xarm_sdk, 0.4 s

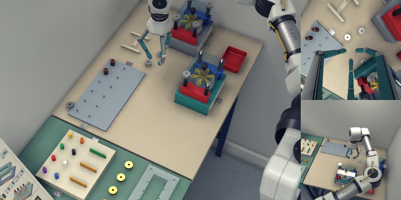R 621 -296 80, -1 0 -100, -94 -34 1, 37, tips 0 -24 200, 21 12 199, -21 13 200. Base. Camera 48 793 1439, 29 -53 -80, -85 -52 4
arm.set_servo_cartesian([620.9, -295.8, 80.4, 179.4, 0.5, -70.1])
arm.set_gripper_position(178)
arm.move_thumb(0.0, -24.5, 199.5)
arm.move_index(21.3, 12.1, 199.5)
arm.move_middle(-21.5, 12.9, 199.6)
base.move(0.0, 0.0, 0.0)

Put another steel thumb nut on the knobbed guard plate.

arm.set_servo_cartesian([667.5, -314.9, 45.9, 179.9, 0.0, -50.4])
arm.move_thumb(0.0, -24.6, 199.5)
arm.move_index(21.5, 11.7, 199.4)
arm.move_middle(-21.4, 12.9, 199.6)
base.move(0.0, 0.1, 0.0)
